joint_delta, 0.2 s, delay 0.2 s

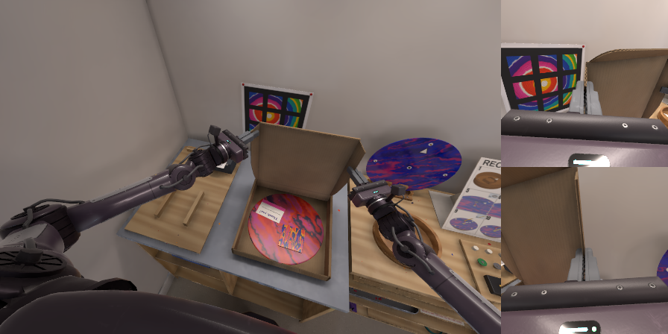R joints 25 46 -54 83 16 16 52, 654 -172 1054, 84 54 2, 54 -84 1, 2. L joints 24 53 -47 97 10 6 54, 651 171 1133, 84 -54 1, -54 -84 -1, 2. Torso joints 871. Base. Head 17 49. Camera 132 23 1579, 63 20 -76, 30 -95 0

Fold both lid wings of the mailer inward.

R503507499499488512506498 L501505500499491512506498 B500500500
